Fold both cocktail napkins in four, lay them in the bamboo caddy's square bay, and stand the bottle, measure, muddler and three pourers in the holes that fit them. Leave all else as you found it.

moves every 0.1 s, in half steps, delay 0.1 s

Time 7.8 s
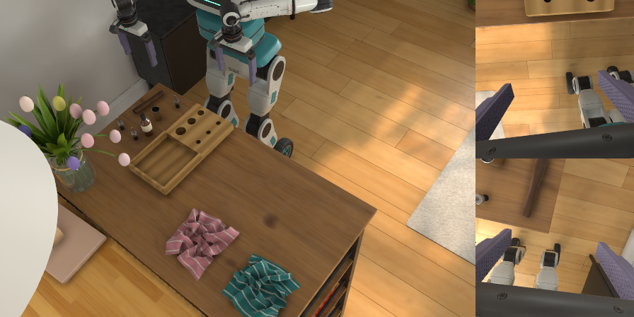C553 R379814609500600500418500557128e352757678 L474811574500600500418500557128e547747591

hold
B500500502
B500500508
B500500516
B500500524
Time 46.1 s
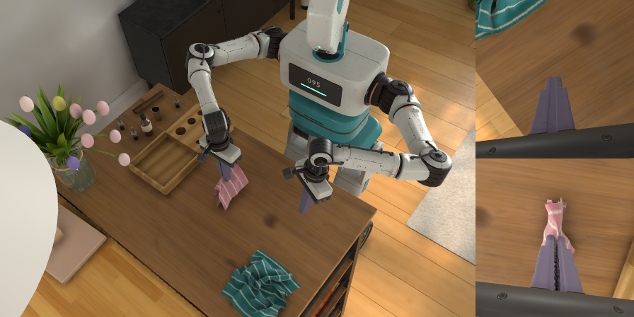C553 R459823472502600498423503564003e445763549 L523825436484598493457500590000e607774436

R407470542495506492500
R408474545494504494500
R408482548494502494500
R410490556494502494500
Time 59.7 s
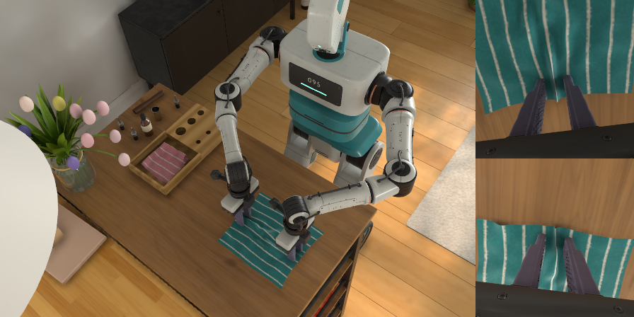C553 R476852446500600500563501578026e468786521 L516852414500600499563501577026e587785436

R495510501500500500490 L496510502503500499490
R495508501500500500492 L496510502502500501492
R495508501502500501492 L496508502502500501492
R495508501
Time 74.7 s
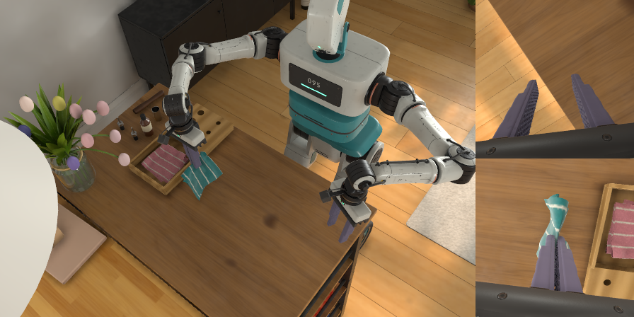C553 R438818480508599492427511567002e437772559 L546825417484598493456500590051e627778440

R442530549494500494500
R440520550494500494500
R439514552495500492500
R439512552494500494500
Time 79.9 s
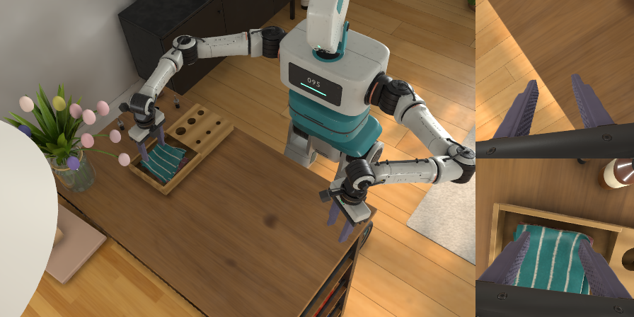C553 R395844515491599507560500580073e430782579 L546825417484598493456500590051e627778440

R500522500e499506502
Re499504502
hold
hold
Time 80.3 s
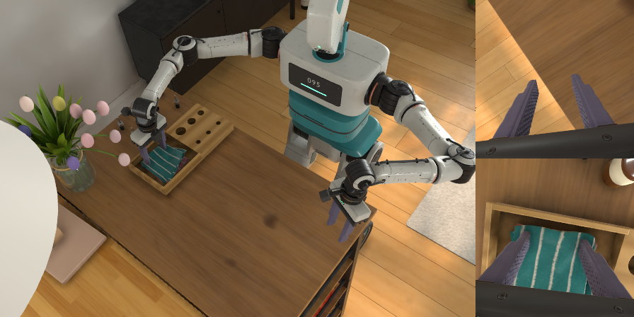C553 R395847515491599506561500580073e430782579 L546825417484598493456500590051e627778440

hold
R503478499
R509456496
R529446483
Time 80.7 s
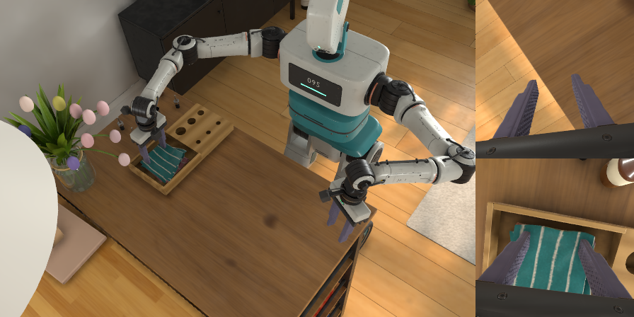C553 R396843514491599506561500580073e430781579 L546825417484599493456500590051e627778440

R550450467
R568470452
R575494449
R554524465
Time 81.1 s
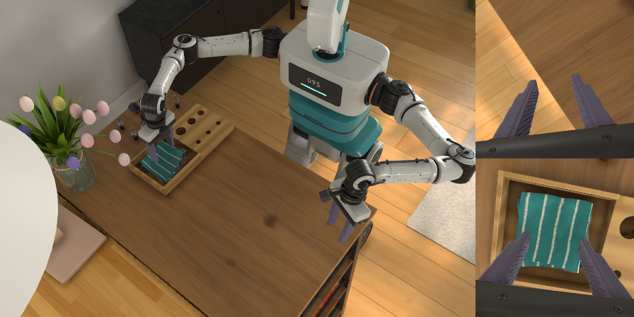C553 R410836505491599506561500580073e431778574 L546825417484598493456500590051e627778440

R526548483
R509556493
R502550497
R501528498
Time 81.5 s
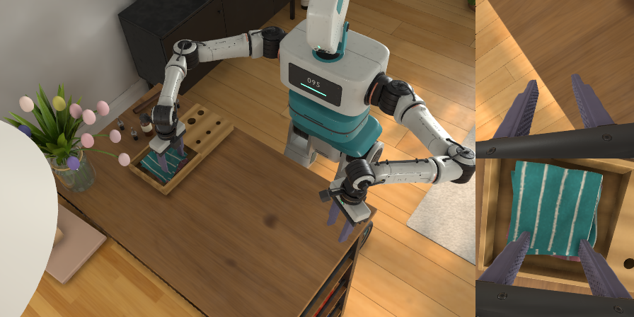C553 R413846503491599507561500580073e431782573 L546825417484598493456500590051e627778440

hold
hold
hold
hold
R499480502
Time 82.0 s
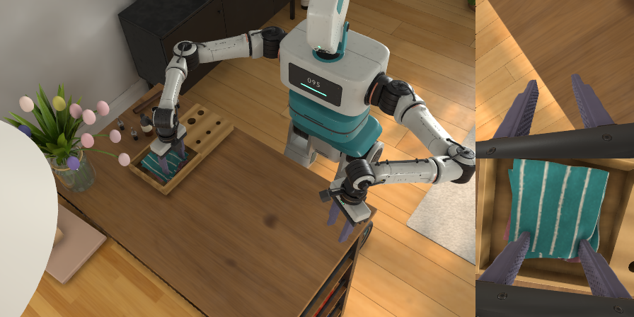C553 R413847503491599506560500580073e431783573 L546825417484598493456500590051e627778440

R499454502
R500428504
R500418516501496498494
R498436550499484497500
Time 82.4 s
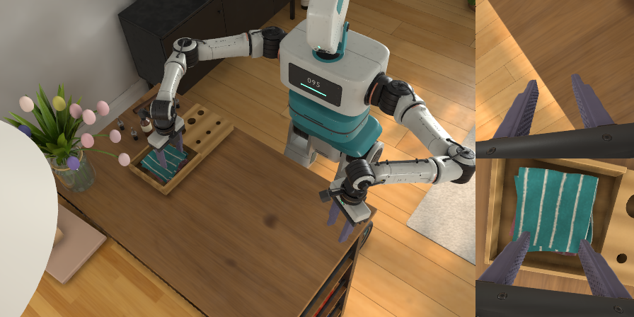C553 R413834505492599506560500580073e432777574 L546825417484598493456500590051e627778440

R498466585499472497489
R495486605500468496500
R496494607500466496494
R497498606499466495500
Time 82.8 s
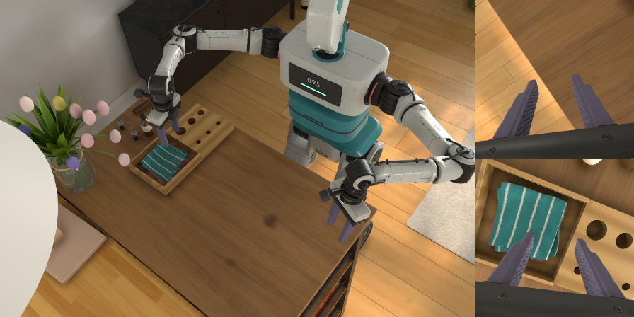C553 R412829525493600503540500592056e430778595 L546825417484598493456500590051e627778440

R497496606500466493495
R497496606501466494500
R497496606500466496494
R497496606500466496500
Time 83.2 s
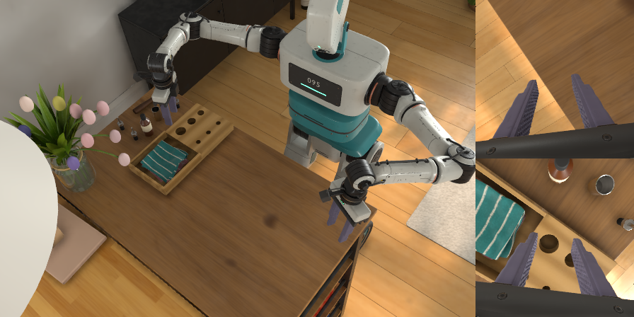C553 R411828548495600501515500599045e435782616 L546825417484598493456500590051e627778440

R497496606501466494495
R497496601501466494500
R496496596500468496500
R498496578499476497500
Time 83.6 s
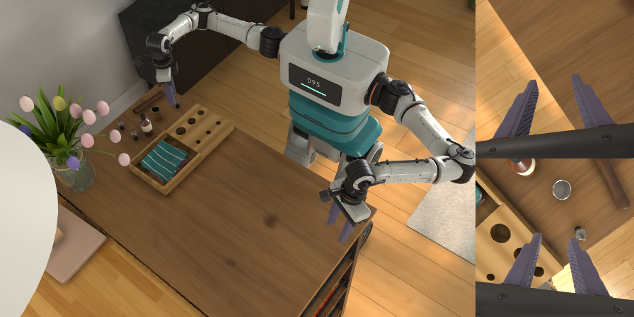C553 R411827570499600499489500599040e444785633 L546825417484598493456500590051e627778440

R500498558501482498500
R500500531
R499500509503498499497
hold
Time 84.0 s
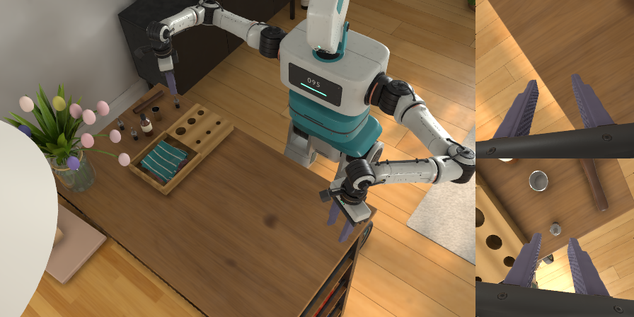C553 R410826578500600500481500598040e447787638 L546825417484598493456500590051e627778440

hold
R500500500500500500500
hold
hold
R499516502
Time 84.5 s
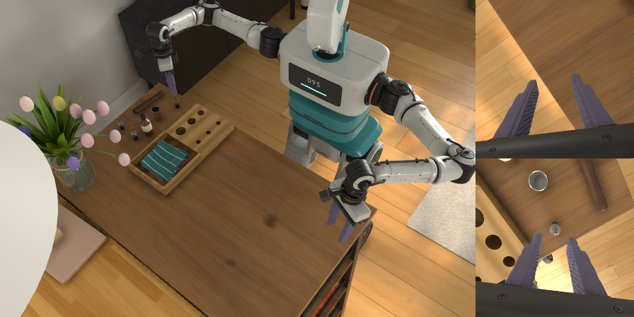C553 R410826578500600500481500598037e447787637 L546825417484598493456500590051e627778440

R499534502
R499548502
R500556500
R500554500
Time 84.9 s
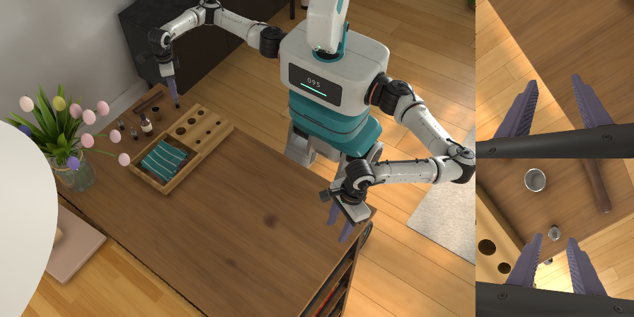C553 R410836578500600500481500598037e449787640 L546825417484598493456500590051e627778440

R500548500e506508506
R500542500e504510505 Le497504498
R500534500
R498518499
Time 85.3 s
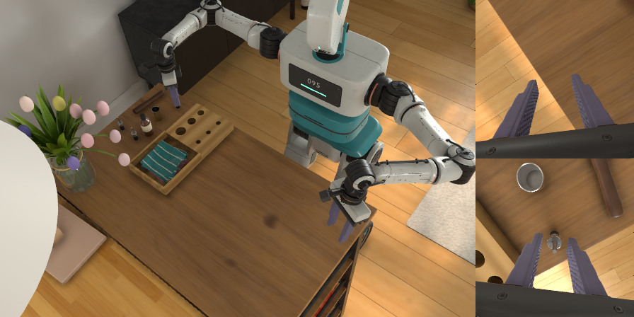C553 R410845578500600500481500598037e450789641 L546825417484599493456500590051e627779439

R500508500
hold
R500500500500500500462
hold
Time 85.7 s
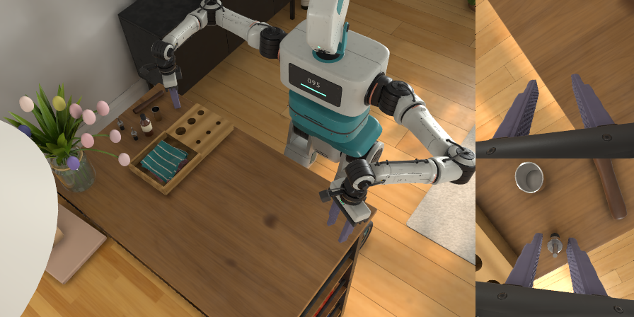C553 R410846578500600500481500598037e450789641 L546825417484598493456500590051e627779439

hold
hold
hold
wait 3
R500478500
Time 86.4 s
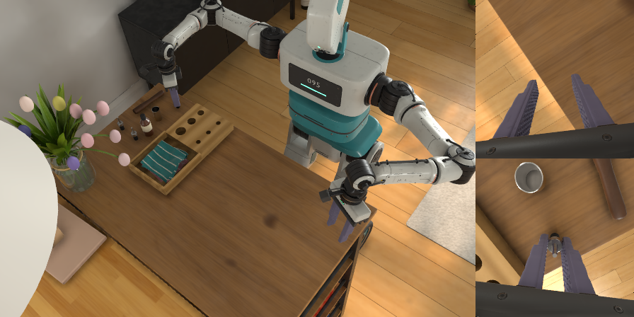C553 R410846578500600500481500598020e450789641 L546825417484598493456500590051e627779439

R503454499
R510430492500496500500
R522424483500490500500
R547448465501478498500
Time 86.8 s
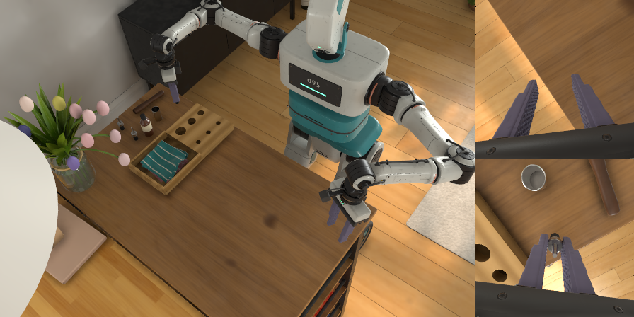C553 R412835577499600499479500598020e449788639 L546825417484598493456500590051e627779439

R569478448501466498500
R581496439501462498500
R585502437501460498500
R585504437498460499500
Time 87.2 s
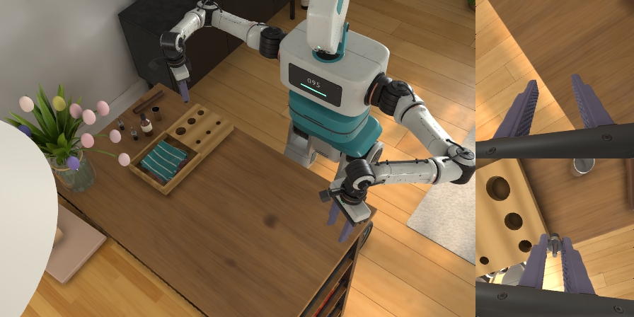C553 R427830566499600501456499590020e444786634 L546825417484599493456500590051e627779439

R583504436498460499500
R582504437499462497500e472482450
R577504441499464497500e471476443
R564502452499470497500
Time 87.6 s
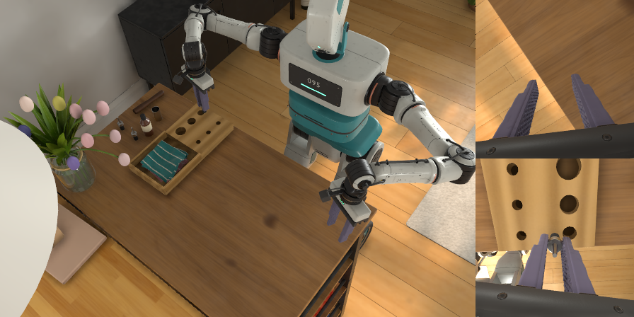C553 R445831552499600500432499573020e438782623 L546825417484598493456500590051e627778439

R547502465499478497500
R525502482498488499500
R506500494
hold
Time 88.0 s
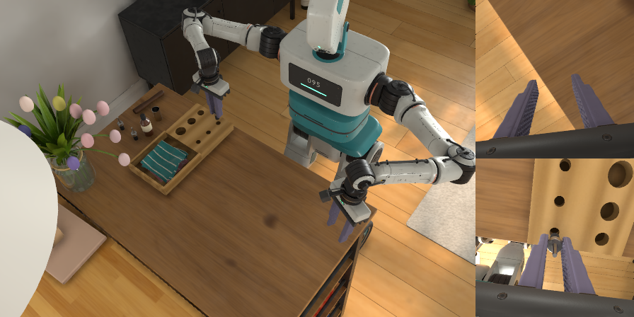C553 R453831546500600500422500563020e436781617 L546825417484599493456500590051e627778439

R500500500
R500504500
R500518500
R499532502
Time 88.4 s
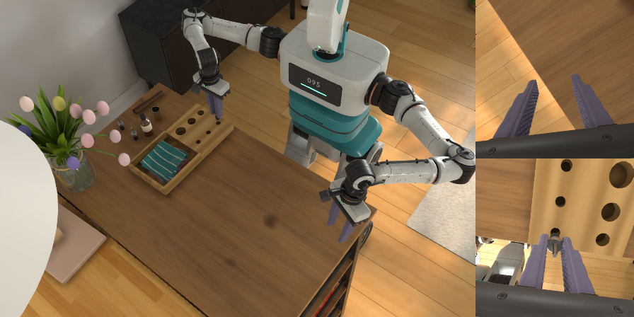C553 R453832546500600500422500563020e436781618 L546825417484598493456500590051e627778439

R499536502
R499532502
R500532500
R500534500
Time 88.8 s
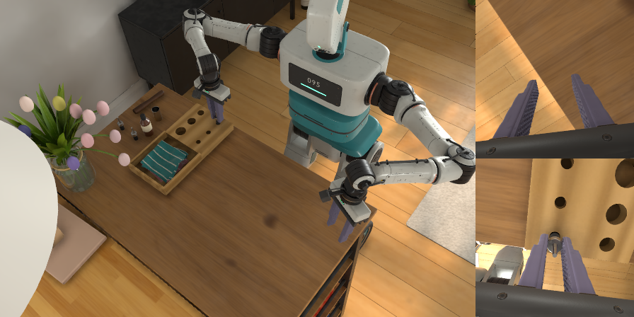C553 R453839546500600500422500563020e436783619 L546825417484598493456500590051e627778439

R500522500
R500508500
hold
hold
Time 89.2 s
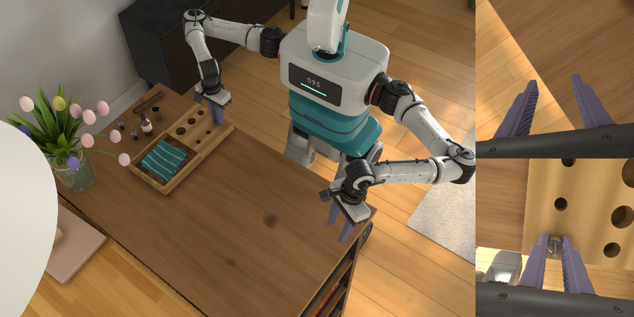C553 R453843546500600500422500563020e436784619 L546825417484598493456500590051e627778439

R500500500500500500505
hold
R500500500500500500514
hold
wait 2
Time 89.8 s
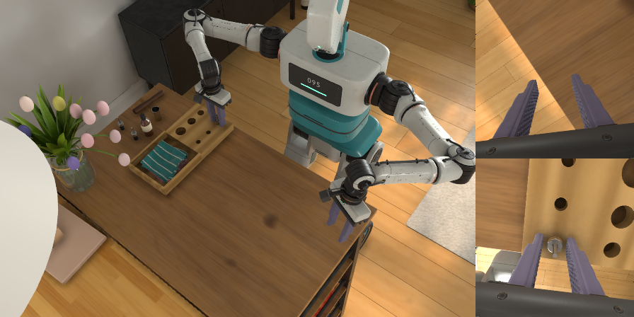C553 R453843546500600500422500563034e436784619 L546825417484598493456500590051e627778439

R500488500
R500470500
R501448498
R500426500
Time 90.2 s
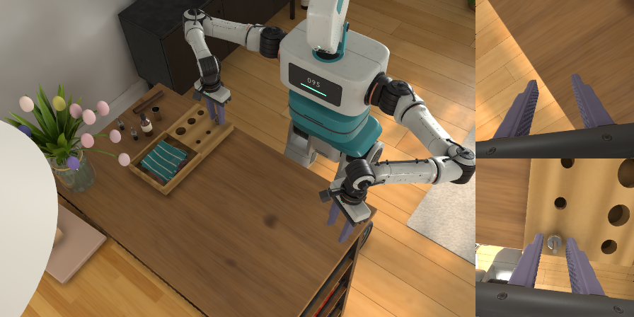C553 R453837546500600500422500563034e436783618 L546825417484598493456500590051e627778439

R491418499500502500500
R473422498500506500500e498472487
R446444496500512500500
R415474493499518502500
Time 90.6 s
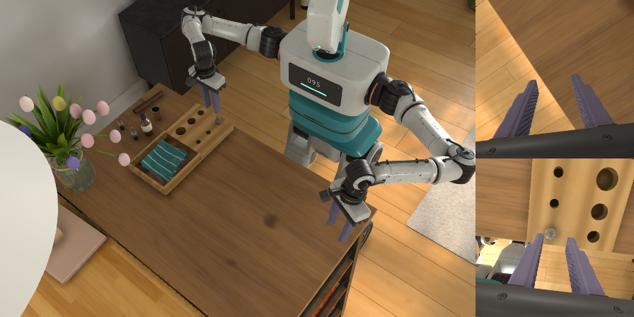C553 R447821546500600499425500567034e435778616 L546825417484598493456500590051e627778439

R396496491500524504500
R389502491500524504500
R390502490497524505503
R390502490497524505500
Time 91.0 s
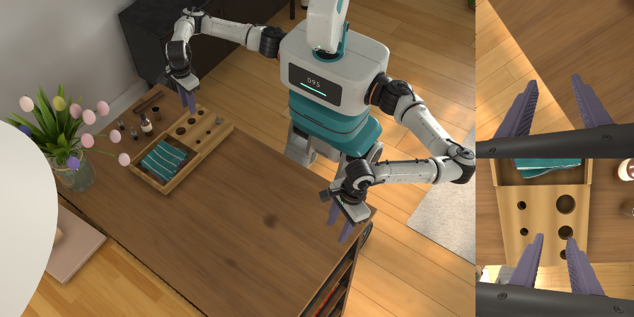C553 R424820544498600498438500579034e435779615 L546825417484598493456500590051e627778439

R389502491499524506500
R389502491498526508500
R390502490496526507500
R389502491497524505500
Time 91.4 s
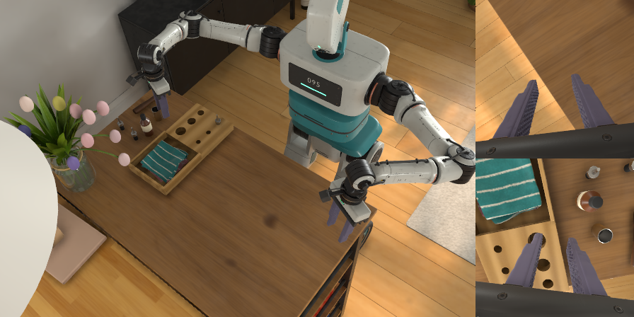C553 R400820542495600497454500589037e433778608 L546825417484598493456500590051e627778439

R391508491499520506500e491486453
R396520491499514506500
R409524492499508506500
R429528494
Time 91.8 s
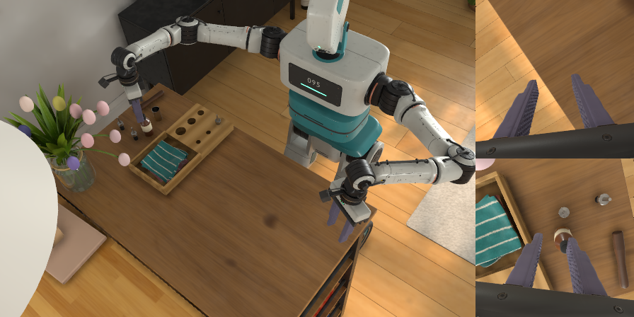C553 R378824540493600497464501593037e431776597 L546825417484598493456500590051e627778439

R455520497
R480510498501500503500
hold
hold
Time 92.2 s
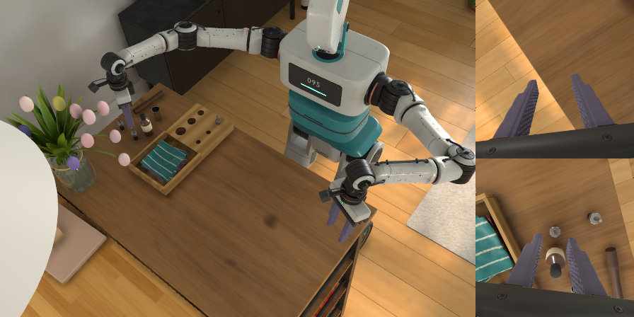C553 R373826539492600497464500593037e430776592 L546825417484598493456500590051e627778439

hold
R497516501
R497534501
R497550501
